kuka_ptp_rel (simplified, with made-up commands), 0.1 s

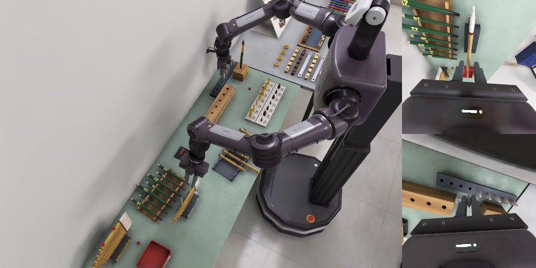R joints 88 29 -118 58 -63 13 114, 596 -267 879, 0 0 -100, 16 -99 0, 10. L joints 95 46 -118 74 -75 -17 17, 565 442 947, 10 45 -89, -98 22 0, 22. Torso joints 800. Base. Camera 331 986 2220, 17 -52 -84, -96 -27 -3

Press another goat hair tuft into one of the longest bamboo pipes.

R: PTP_REL {A1 1.30, A2 -0.37, A3 0.71, A4 1.05, A5 -1.67, A6 1.24, A7 0.06}
R: GRIP(0.2)
L: PTP_REL {A1 2.45, A2 -1.42, A3 -0.87, A4 0.70, A5 -3.00, A6 2.14, A7 4.41}
